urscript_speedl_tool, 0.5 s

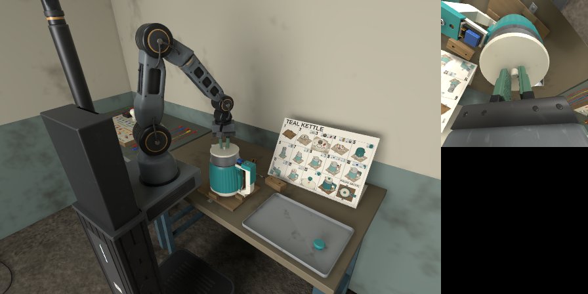R -11 491 939, -1 100 1, -100 -1 -3, 17. Base. Camera 736, -3 47 88, 100 6 0

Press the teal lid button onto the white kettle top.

speedl(in_tool([0.063, -0.054, -0.055, 0.01, 0.00, 0.19]), a=5)
rq_move(118)
set_base([0.000, 0.000, 0.000])
